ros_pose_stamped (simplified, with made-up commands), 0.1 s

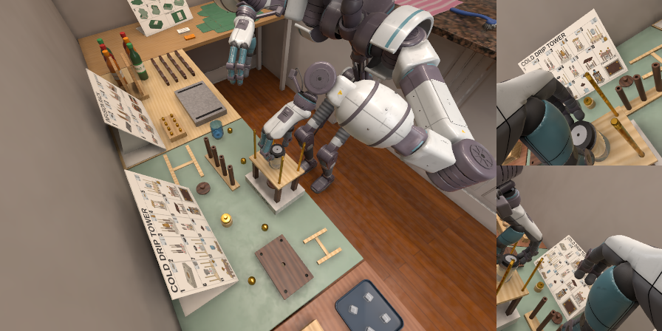R 632 -20 393, 28 19 -94, 77 54 34, 73, tips 21 11 153, 34 104 154, 10 104 154. L 666 213 259, 0 1 -100, -100 1 0, 50, tips 21 -20 153, 30 -91 155, 5 -91 155. Base. Camera 1012 570 861, -31 -48 -82, -81 59 -4
right_pose: {position: {x: 0.6322, y: -0.0204, z: 0.3931}, orientation: {x: 0.454, y: 0.874, z: 0.153, w: 0.082}}
right_gripper: {position: 0.0725}
right_thumb: {thumb_x: 0.0214, thumb_y: 0.0112, thumb_z: 0.1532}
right_index: {index_x: 0.0340, index_y: 0.1037, index_z: 0.1544}
right_middle: {middle_x: 0.0095, middle_y: 0.1045, middle_z: 0.1542}
left_pose: {position: {x: 0.6656, y: 0.2133, z: 0.2593}, orientation: {x: -0.705, y: 0.709, z: 0.004, w: 0.006}}
left_gripper: {position: 0.0503}
left_thumb: {thumb_x: 0.0210, thumb_y: -0.0199, thumb_z: 0.1531}
left_index: {index_x: 0.0304, index_y: -0.0906, index_z: 0.1548}
left_middle: {middle_x: 0.0054, middle_y: -0.0907, middle_z: 0.1552}
base: {forward: 0.0000, left: 0.0000, turn_left: 0.000}

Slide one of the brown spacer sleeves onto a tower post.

right_pose: {position: {x: 0.6321, y: -0.0204, z: 0.3928}, orientation: {x: 0.454, y: 0.874, z: 0.153, w: 0.082}}
right_gripper: {position: 0.0723}
right_thumb: {thumb_x: 0.0216, thumb_y: 0.0120, thumb_z: 0.1532}
right_index: {index_x: 0.0340, index_y: 0.1039, index_z: 0.1544}
right_middle: {middle_x: 0.0095, middle_y: 0.1046, middle_z: 0.1542}
left_gripper: {position: 0.0685}
left_thumb: {thumb_x: 0.0210, thumb_y: -0.0118, thumb_z: 0.1531}
left_index: {index_x: 0.0299, index_y: -0.1018, index_z: 0.1548}
left_middle: {middle_x: 0.0054, middle_y: -0.1019, middle_z: 0.1546}
base: {forward: -0.0001, left: 0.0001, turn_left: 0.000}
